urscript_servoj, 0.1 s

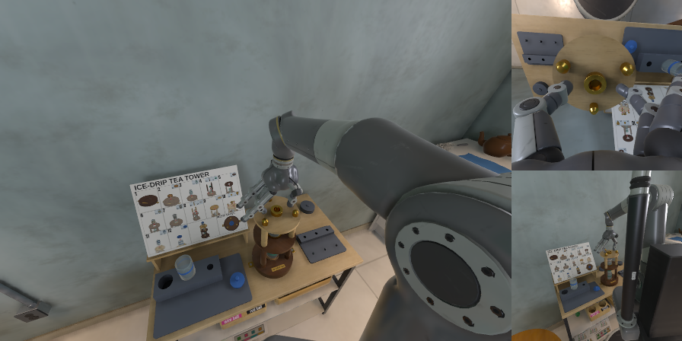R joints -1 2 17 105 -24 87 -123, 474 145 343, -1 3 -100, -43 90 3, 78, tips 0 -55 176, 30 125 157, 0 46 178, -30 123 158. Torso joints 645. Base. Camera 27 167 811, 81 9 -58, 12 -99 0
servoj([-0.0257, 0.0314, 0.2988, 1.8349, -0.4199, 1.5188, -2.1455])
rq_move(125)
set_thumb([0.000, -0.055, 0.176])
set_index([0.030, 0.125, 0.157])
set_middle([0.000, 0.046, 0.178])
set_ring([-0.030, 0.123, 0.158])
set_torso([0.645])
set_base([0.000, 0.000, 0.0000])

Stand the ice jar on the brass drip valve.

servoj([-0.0485, 0.0177, 0.3174, 1.7783, -0.4525, 1.6073, -2.1381])
rq_move(138)
set_thumb([0.000, -0.048, 0.176])
set_index([0.030, 0.124, 0.158])
set_ring([-0.030, 0.124, 0.158])
set_base([0.000, 0.000, -0.0001])
